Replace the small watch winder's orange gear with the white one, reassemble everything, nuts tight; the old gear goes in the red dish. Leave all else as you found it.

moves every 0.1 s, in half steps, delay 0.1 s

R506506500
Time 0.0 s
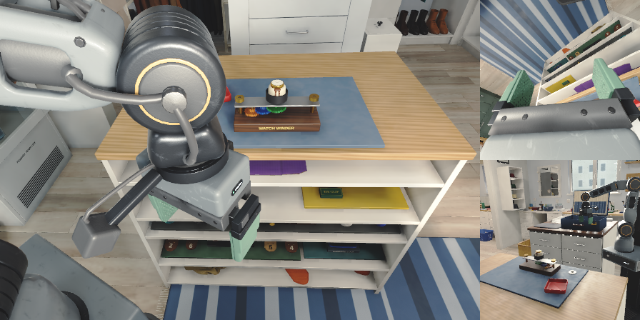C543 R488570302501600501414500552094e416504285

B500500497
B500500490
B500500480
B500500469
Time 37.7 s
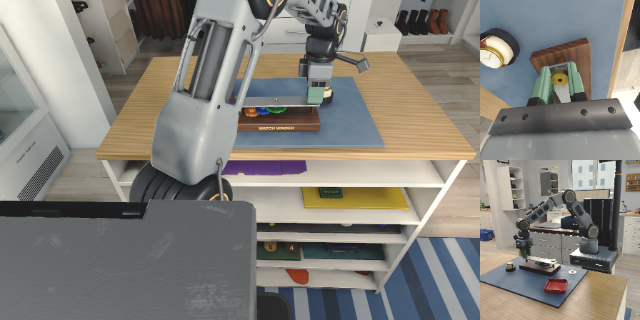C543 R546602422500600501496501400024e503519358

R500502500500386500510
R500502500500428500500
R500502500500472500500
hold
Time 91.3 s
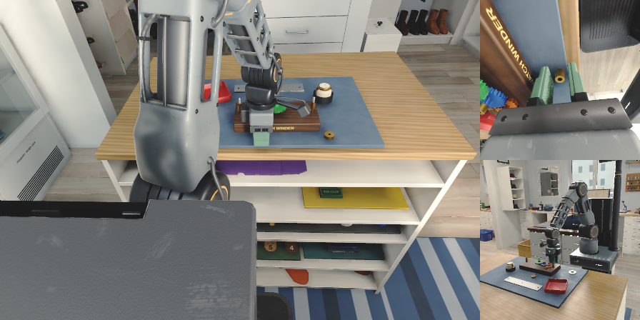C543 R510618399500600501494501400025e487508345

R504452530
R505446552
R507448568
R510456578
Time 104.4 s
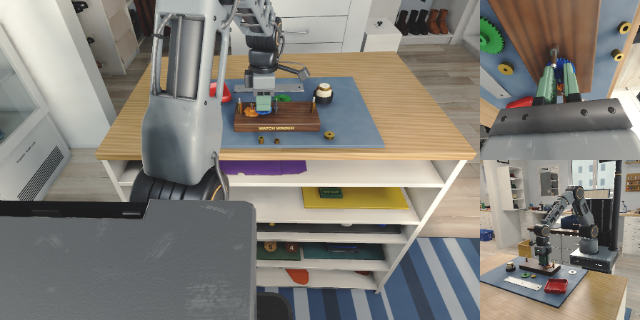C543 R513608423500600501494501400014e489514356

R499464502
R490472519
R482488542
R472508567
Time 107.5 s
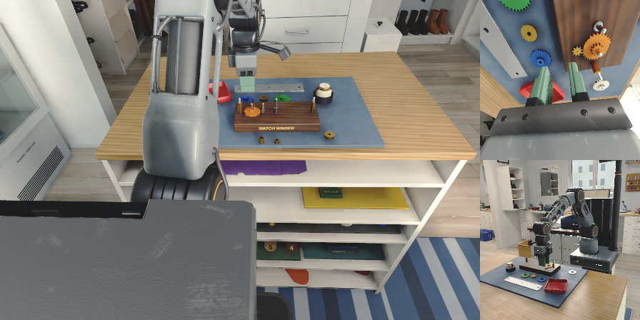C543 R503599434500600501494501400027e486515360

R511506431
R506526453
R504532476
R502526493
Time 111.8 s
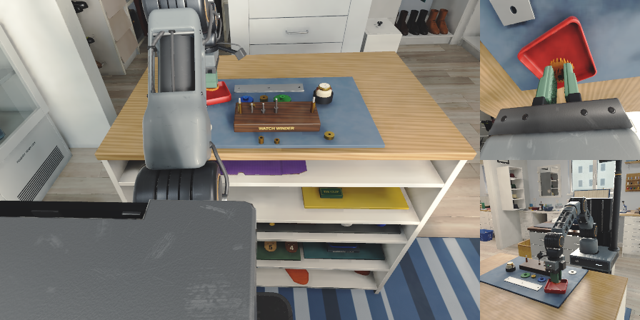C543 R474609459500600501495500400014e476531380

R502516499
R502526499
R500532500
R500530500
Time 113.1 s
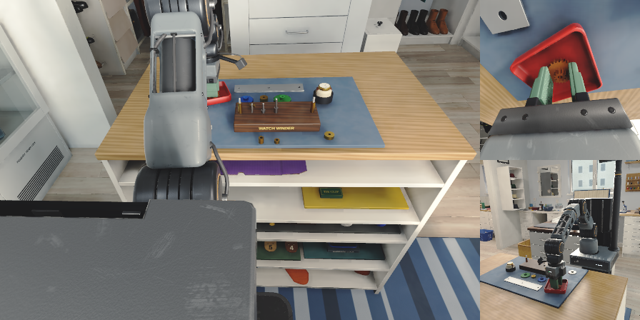C543 R475615459500600500494500400027e476533382

R496474452500518500500
R493482423500528500500
R491492403500534500500
R491496393500536500500
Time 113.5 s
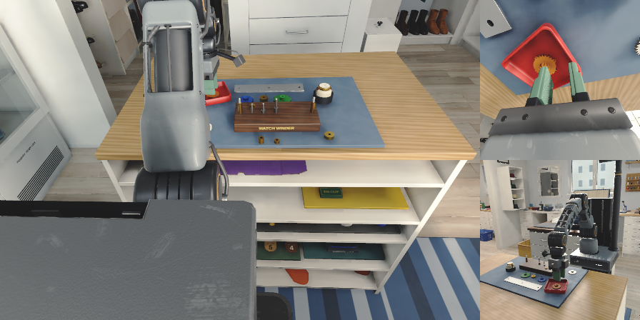C543 R474609449500600501482501402027e475524373

R491498393500538500500
R489500395500538500500
R490502404498534501500
R494510429498524501500
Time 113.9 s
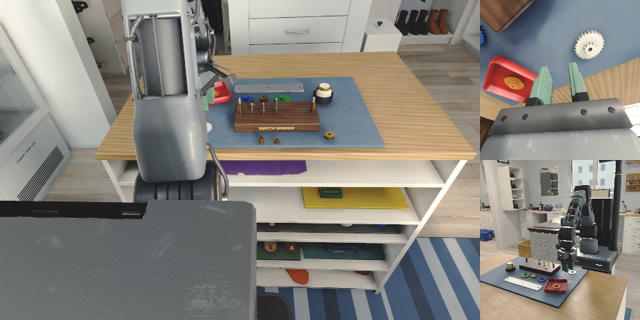C543 R472609427500600502456501410027e475513357

R498516459498514501500
R498514484498506501500
R499506496
hold
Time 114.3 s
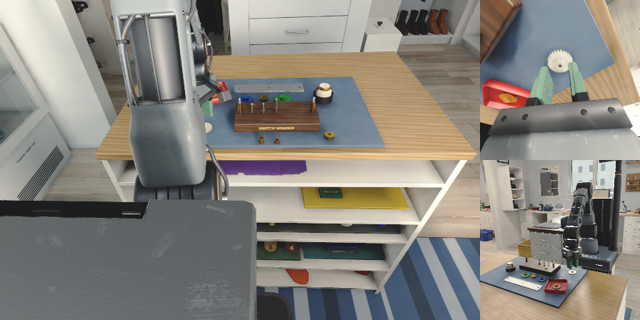C543 R471611417500600501445500416027e475510350

hold
R500514500
R500528500
R500534500
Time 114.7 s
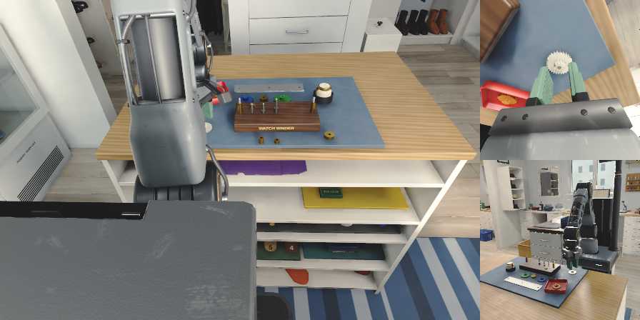C543 R471612416499600500445500416027e475510351

R501532502500500500472
R501520502
hold
hold
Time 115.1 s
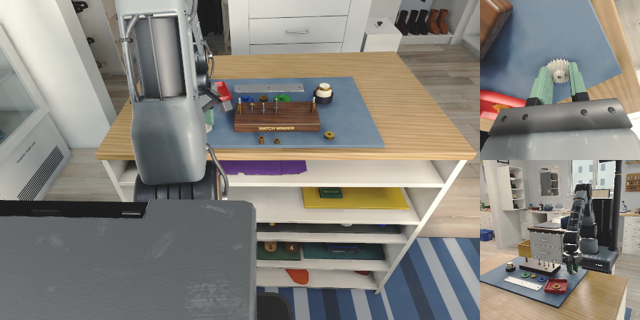C543 R471617417500600500445500416027e475512355

hold
hold
hold
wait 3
R500498500
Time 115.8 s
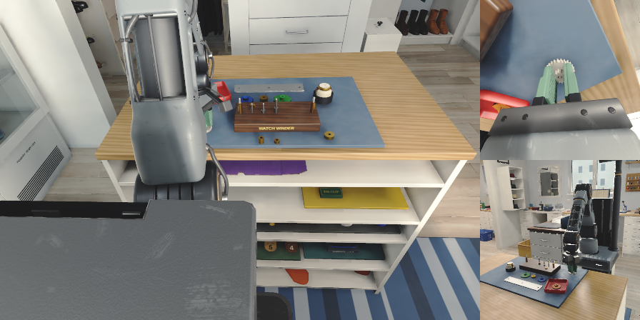C543 R471617417500600500445500416014e475512355

R500488500
R502466501
R509444502500496500500
R526428504500488500500
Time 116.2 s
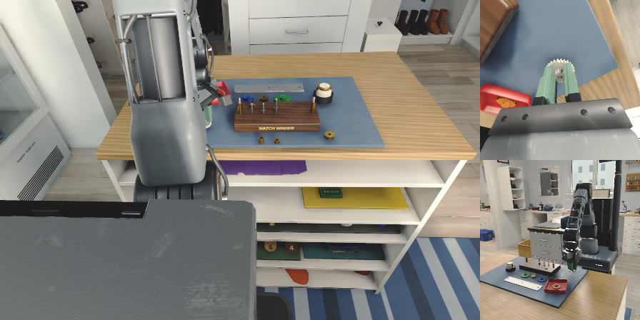C543 R471612417499600501446500416014e475511352

R546426509500480500500
R566440516500472500500
R581460518499466498500
R589476518499460498500
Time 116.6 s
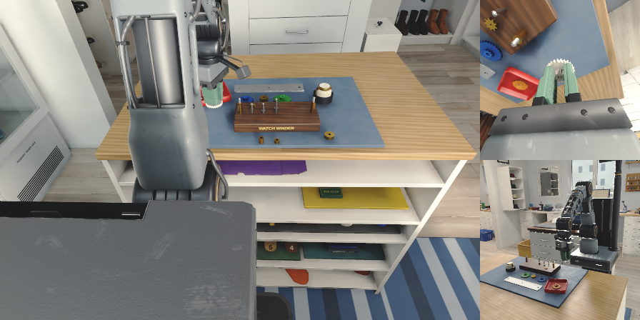C543 R485597420499600501464501407014e479508345

R591486518500460500500
R585502517500462500500
R572518516500468500500
R544530509499480498500
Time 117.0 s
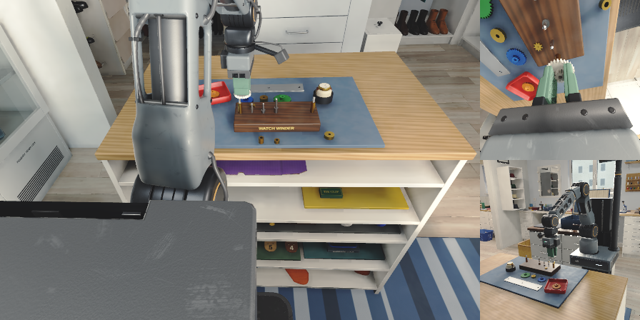C543 R501595423499600501488500401014e483509348

R519532503499490498500
R504522501
hold
hold
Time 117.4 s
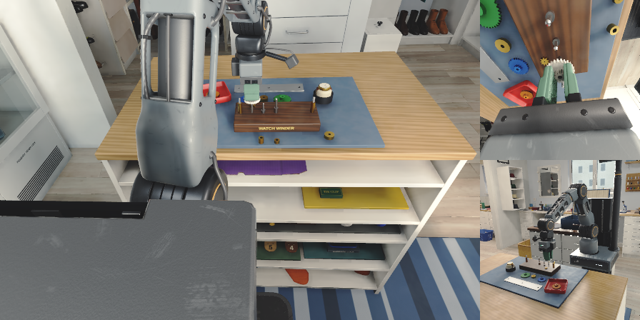C543 R505600424500600500495500400014e485511352

hold
R500508500
R499514498
R499522498
R500528500
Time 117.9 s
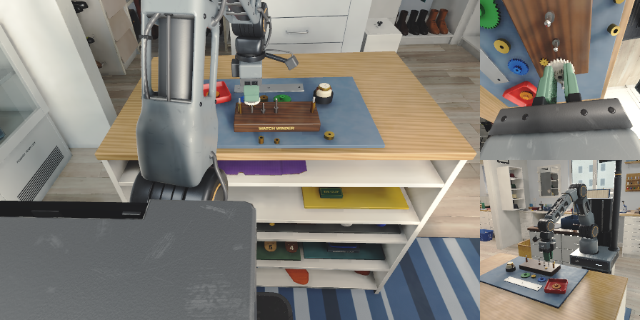C543 R505601424500600500495500400014e485511353

R500534500
R500534500
R500528500
R499522498500500500513
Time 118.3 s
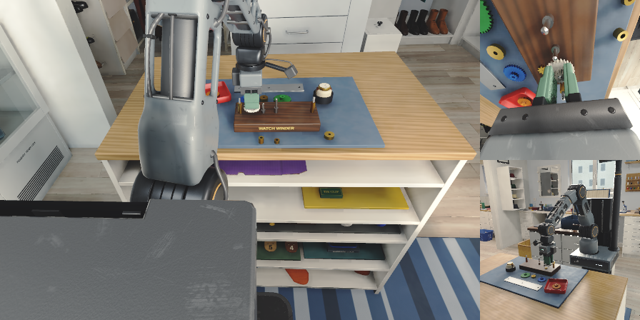C543 R505607424500600500495500400014e486513356

hold
R499506498
hold
hold
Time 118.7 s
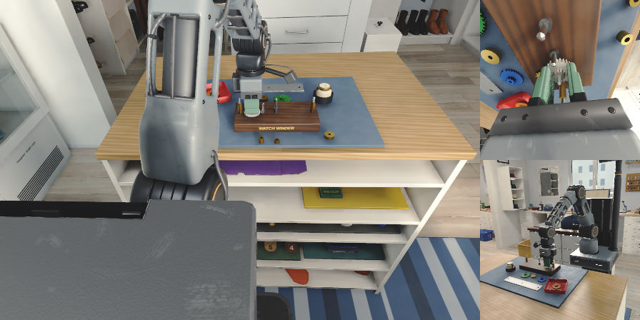C543 R505610423500600500495500400027e487513357

hold
R501478502
R501456504
R497446519
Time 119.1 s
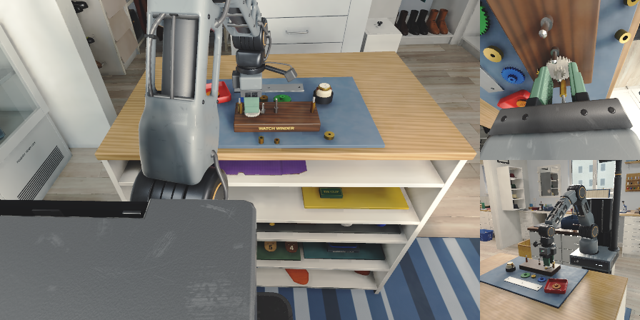C543 R505607424500600500495500400027e486513356

R494452541
R490478573
R485508593
R484540597
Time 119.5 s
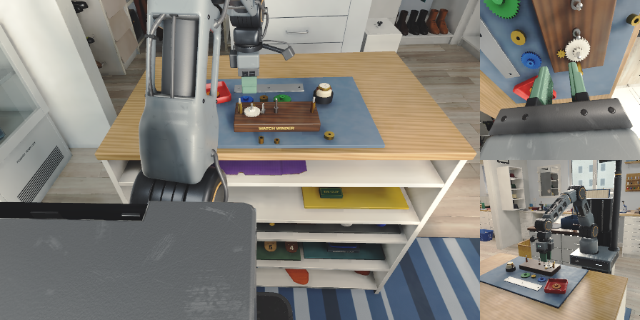C543 R503599435500600500495500400027e486514358

R487556584
R491556554
R496546526
R500526506
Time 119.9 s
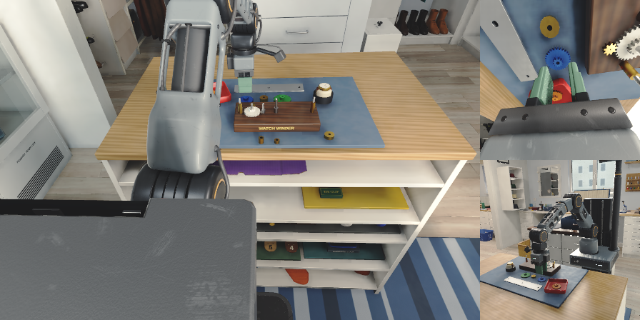C543 R501609450500600500495500400027e487525373

hold
hold
hold
R500516500
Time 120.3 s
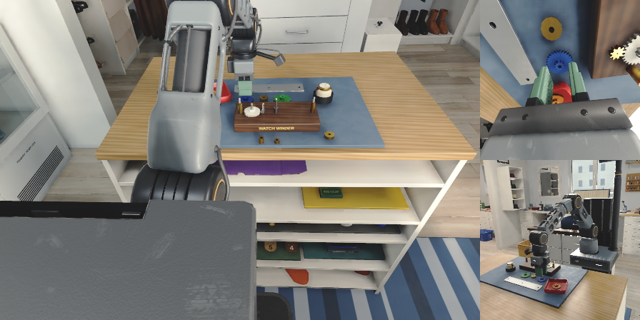C543 R501611450500600500495500400027e487527375

R500528500
R500534500
R500530500500500500472
R498518501
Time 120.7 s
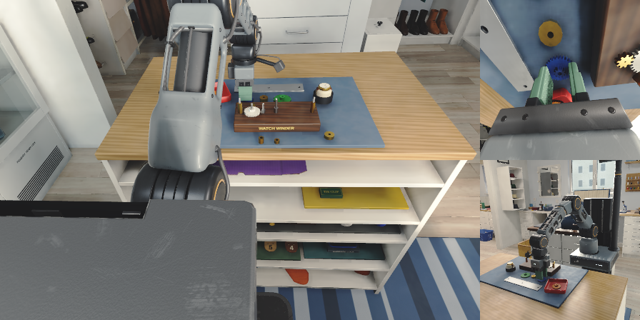C543 R501616450500600500495500400027e487528376

hold
hold
hold
hold
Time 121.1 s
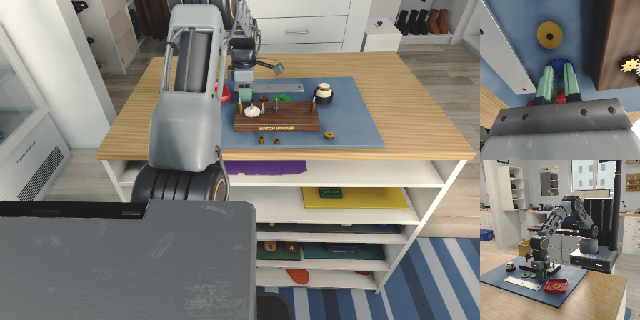C543 R501617450500600500495500400015e487529377

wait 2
R502498499
R501490498
R508466483
R516446465
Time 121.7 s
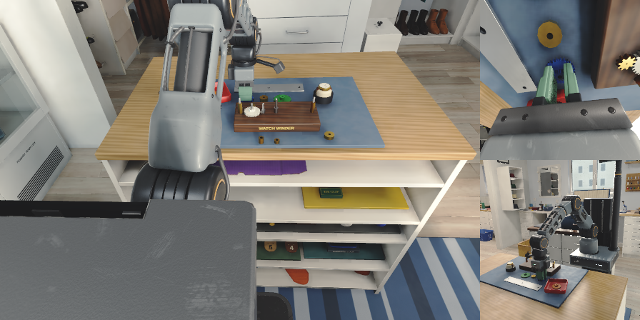C543 R501615450500600500495500400014e487528376

R526440440
R535448421
R539456411
R539464411
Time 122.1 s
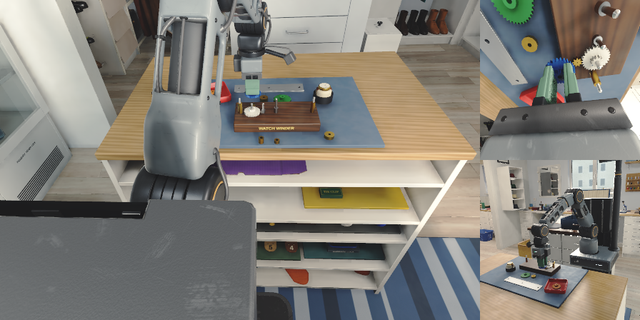C543 R507603436500600501495501400014e488518365

R530484432
R519500460
R508508483
R502504493500500500500
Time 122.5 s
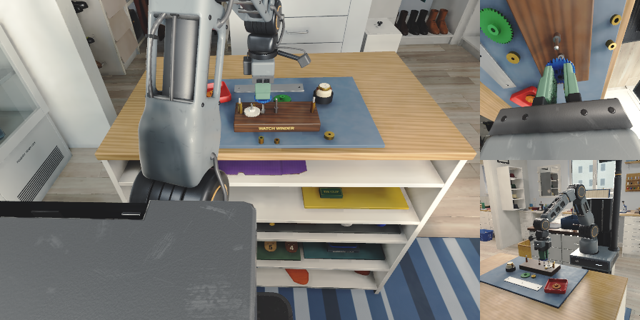C543 R512600424500600501495501400014e488512353

hold
hold
R501508502
R501514504
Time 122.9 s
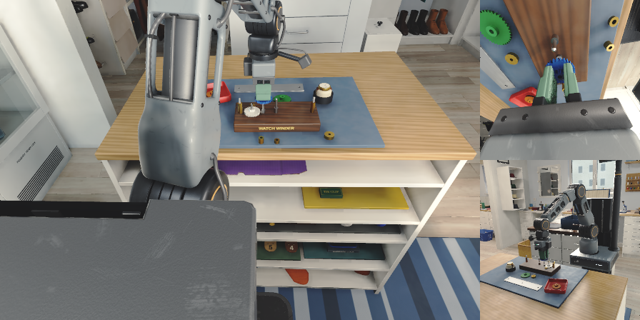C543 R512600423500600501495501400014e488512353

R501522502
R500526500
R500528500
R500526500
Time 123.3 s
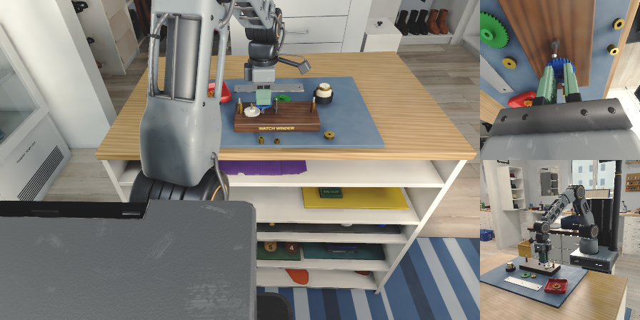C543 R513604423500600501495501400014e489513355

R500522500
R500516500500500500513
R500510500
hold
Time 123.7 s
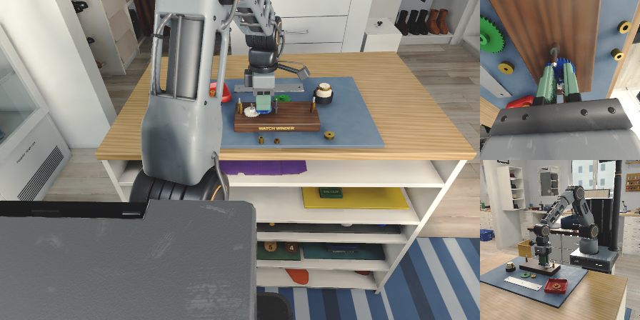C543 R513608424500600501495501400014e489514356

hold
hold
hold
hold
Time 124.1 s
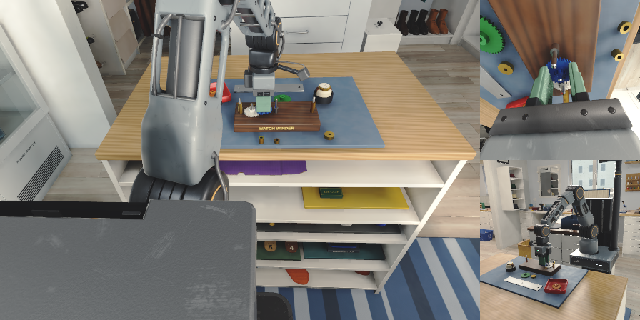C543 R513608423500600501495501400027e489514357

hold
R500486500
R503470503
R513454519
R525452541
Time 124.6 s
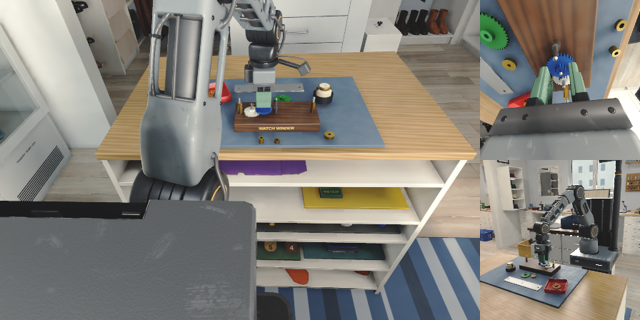C543 R513604424500600501495501400027e489513355

R542476568
R555506585
R560536588
R553550579
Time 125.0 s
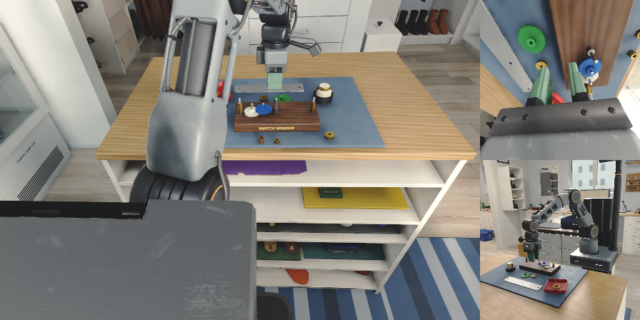C543 R523600439500600500495500400027e493519363

R534554553
R515548525
R504528507
hold
